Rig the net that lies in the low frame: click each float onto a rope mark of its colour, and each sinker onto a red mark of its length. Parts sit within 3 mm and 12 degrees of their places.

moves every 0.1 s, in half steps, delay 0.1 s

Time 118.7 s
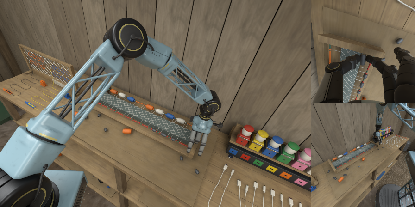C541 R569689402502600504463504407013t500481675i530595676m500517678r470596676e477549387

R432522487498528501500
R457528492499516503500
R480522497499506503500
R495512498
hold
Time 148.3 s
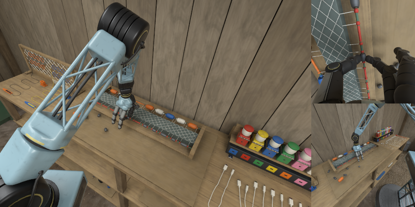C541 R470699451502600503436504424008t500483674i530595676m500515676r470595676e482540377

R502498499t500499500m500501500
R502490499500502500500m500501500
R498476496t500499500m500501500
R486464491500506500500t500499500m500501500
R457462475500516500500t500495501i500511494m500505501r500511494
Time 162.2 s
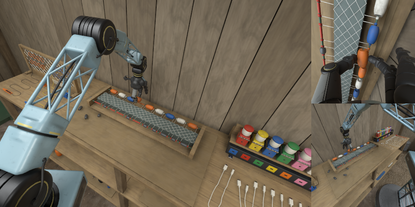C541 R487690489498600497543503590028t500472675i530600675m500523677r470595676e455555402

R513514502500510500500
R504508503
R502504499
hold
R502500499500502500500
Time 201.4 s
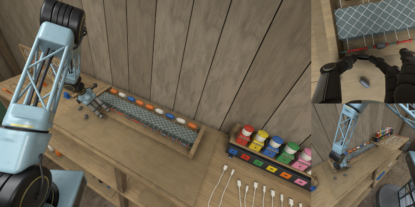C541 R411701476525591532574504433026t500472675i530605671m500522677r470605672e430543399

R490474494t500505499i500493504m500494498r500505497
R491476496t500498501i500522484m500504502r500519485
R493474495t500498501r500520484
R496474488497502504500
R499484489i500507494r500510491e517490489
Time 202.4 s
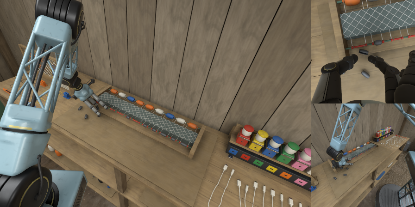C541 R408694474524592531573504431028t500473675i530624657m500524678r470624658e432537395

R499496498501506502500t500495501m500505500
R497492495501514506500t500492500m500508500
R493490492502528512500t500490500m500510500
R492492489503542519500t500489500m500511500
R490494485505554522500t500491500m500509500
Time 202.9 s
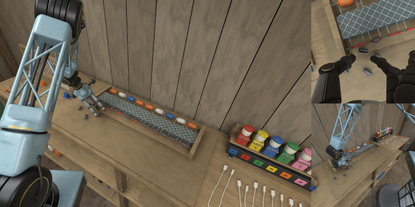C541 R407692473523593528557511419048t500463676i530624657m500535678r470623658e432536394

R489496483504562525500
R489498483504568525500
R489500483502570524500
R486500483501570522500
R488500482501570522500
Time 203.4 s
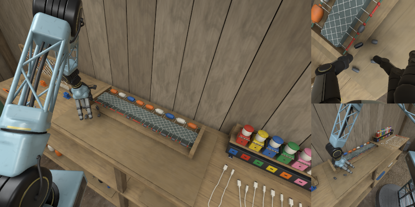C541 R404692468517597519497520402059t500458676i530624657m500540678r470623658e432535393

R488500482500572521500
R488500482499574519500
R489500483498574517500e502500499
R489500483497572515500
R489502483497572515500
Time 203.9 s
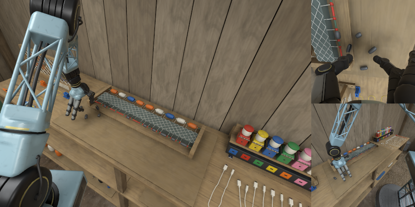C541 R401692463510599510434514427059t500458676i530625657m500540678r470623658e431534392

R488508482496572514500
R488516482495568512500
R490526485494562510500
R492532489495546507500
R496534493495526503500
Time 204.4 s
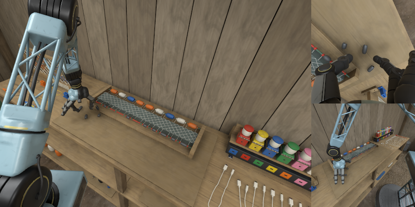C541 R397697459504600502403504475059t500458676i530625657m500540678r470623658e428536394

R499526498498510501500
R500516500
hold
hold
R500500500
hold
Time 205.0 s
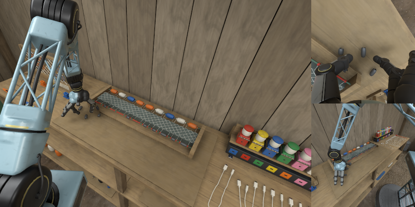C541 R397701458503600501402503479059t500458676i530625657m500540678r470623658e428539396

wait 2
R500522500t500502500m500497500
R500544500t500506500m500494500
R500550500t500509500m500491500
R503538501t500511500m500489500
R502522499t500512500m500488500
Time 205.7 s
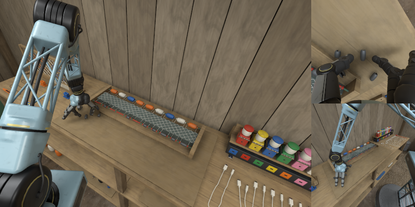C541 R397708459503600500402503479050t500462676i530625657m500535678r470623658e426543399

R501514497t500512500m500488500
R499506498t500512500m500488500
R502506499t500506500m500496500
Rt500504499i500498502m500494499r500500499
Rt500507498i500494505m500489497r500497502
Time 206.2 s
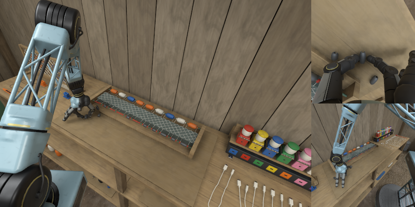C541 R397711458503600501402503479020t500478676i530625657m500521678r470623658e426545401

Rt500509497i500493506m500485495r500493505
R502502499i500492506r500493505
R502496499t500509497i500492506m500488496r500495504
R502488499i500492506r500498501
R502474499500498500500i500492505
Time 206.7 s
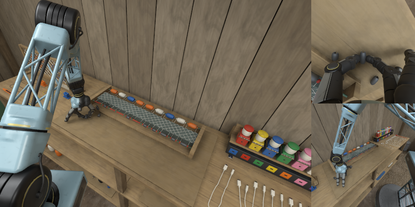C541 R398710458503600501402503479013t500480675i530614665m500516677r470609670e426545400

R504460500i500492505m500487496r500499500
R525440500500490500500i500492505r500495503
R548428501500480500500i500492505m500487495r500493504
R575436500500470500500i500492504r500493504
R590458502498466501500i500493504
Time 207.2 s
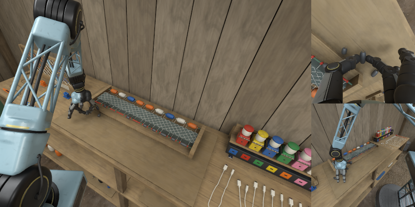C541 R403699459504600501404504472013t500481675i530603672m500516677r470605672e432537395

R595478503498464501500i500494503r500496502
R598486504500462500500
R596494500500462500500
R594498501499462498500r500497501
R594500501500462500500
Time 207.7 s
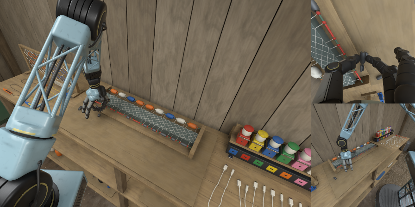C541 R429692459502600502421503439012t500481675i530595676m500516677r470599675e457535387

R594500501500462500500
R593502500500464500500i500499500r500497501
R585504502502468499500
R564504500502476499500
R541506500500484500500
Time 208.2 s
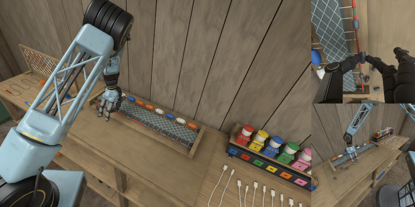C541 R451693460502600503442503418012t500481675i530594676m500516677r470595676e472538382

R519508501500492500500
R505508502
hold
hold
R500498500499500498500
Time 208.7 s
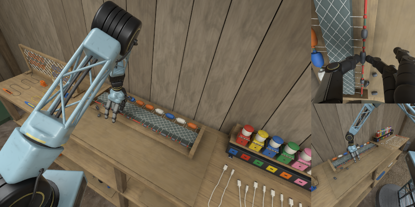C541 R456694460501600503449504414012t500481675i530594676m500516677r470594676e476540381

hold
hold
hold
hold
R499506498t500516493i500505498m500475488r500504498
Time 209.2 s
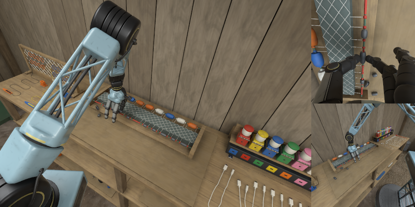C541 R456694460502600503449503414012t500481675i530594676m500516677r470594676e476540381

R497514499500498500500t500527487m500461477r500505498
R497522499t500531484i500503499m500455471r500503499
R500524500t500532484i500499500m500455471r500499500
R499526498t500530484i500497501r500497501
R499526498t500529485m500456472
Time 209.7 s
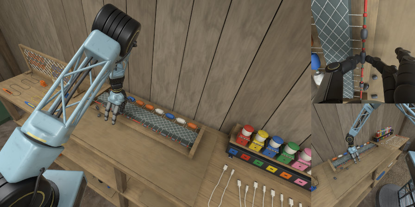C541 R456700460502600503450503414010t500482675i530597675m500515677r470596675e476543384

R500526500i500498501m500457473r500499501
R499534498
R497534499
Rt500530484m500452470r500499500
R496518497t500532483m500450468r500499500
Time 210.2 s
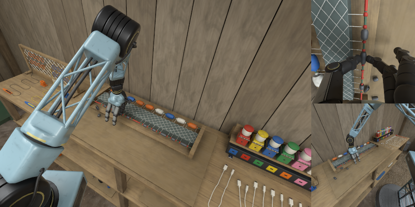C541 R456700460503600504450505414010t500483674i530595676m500517676r470595676e475544385

R496502497m500449467
R497498499t500533482
R497496499
R497496499
hold
Rm500452468
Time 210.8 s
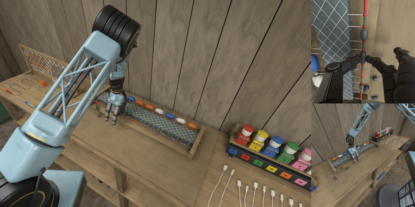C541 R456700460502600503450503414009t500483674i530595676m500515676r470594676e475543384

Rt500530484m500457473
Rt500520490m500469483
R500512500t500501500m500490496
Rt500493503m500501500
R500508500m500502500
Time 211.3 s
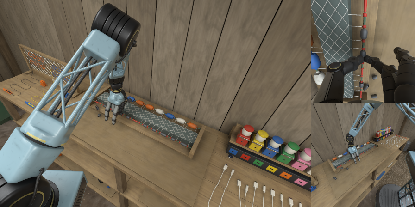C541 R456698459502600503450504414000t500489672i530595676m500511676r470594676e475542383

R500500500t500493502m500503500
R497488499500502500500t500494502
R491476500501508502500t500493501m500504500
R470472503501524502500t500491501i500510495m500508501r500510495
R451478506500540500500t500492502i500519489m500509502r500517491
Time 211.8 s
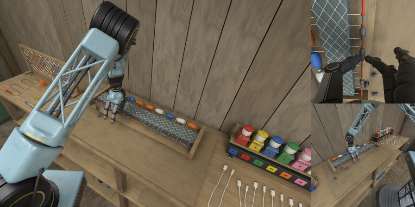C541 R453694460502600503443504418014t500479674i530596675m500517676r470596675e473539382

R433486507500552500500i500520488m500507502r500517491
R427492508500558500500t500497501i500518487m500504501r500516489
R427496508500562500500t500498501i500511492r500514489
R424500507498562501500i500508494m500502500r500511491
R424504507500560500500i500505496
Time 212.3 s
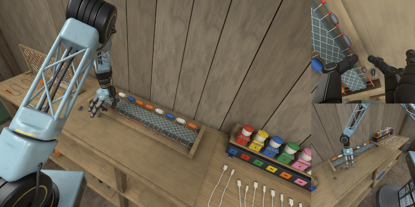C541 R437692461503600502412504452027t500474676i530620660m500524678r470619661e458535387

R427508508500558500500t500499500
R433518507500554500500r500502499
R442528506500546500500i500501499
R462532502500530500500
R480530502500514500500
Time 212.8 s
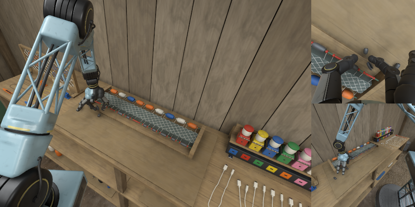C541 R419698463504600500400504500029t500473676i530624657m500525678r470625657e438537394

R496522500500504500500
R500512500
hold
R500500500500500500500
hold
hold
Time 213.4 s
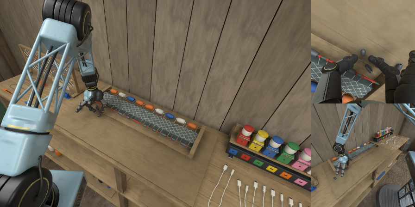C541 R418701463504600500400504502029t500473676i530624657m500525678r470625657e437539396

R502522499
R503544501
R504550503500502500500
R501538502
R501524497
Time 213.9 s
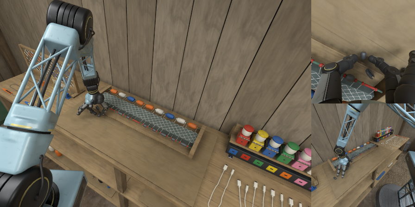C541 R419709463504600500400504503029t500473676i530624657m500525678r470625657e436545400

R500514500
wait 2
Rt500502500
R500504500500500500500t500505500m500497501
Rt500509500m500493501
Rt500505500m500491501
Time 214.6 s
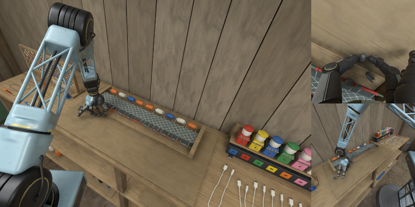C541 R418711463503600500400503503025t500475676i530624657m500523677r470625657e436546400

Rt500505500m500496501
Rt500504500m500496500
Rt500503499i500499501m500496499r500499501
Rt500506497i500495504m500490496r500496504
R504504500t500509496i500493506m500485494r500492507
R504498500i500492506m500486495r500491507
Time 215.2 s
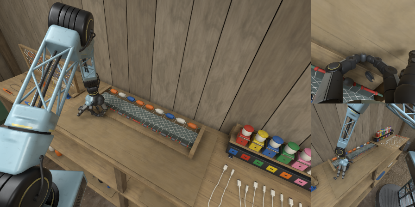C541 R418711463503600500400503503015t500481676i530623658m500518678r470624658e436546400

R502490499i500492506r500492507
R500474500i500492506r500492506
R502458499500498500500i500492505r500492505
R510438501500486500500i500492505r500492505
R520430503500474500500i500492505r500493504
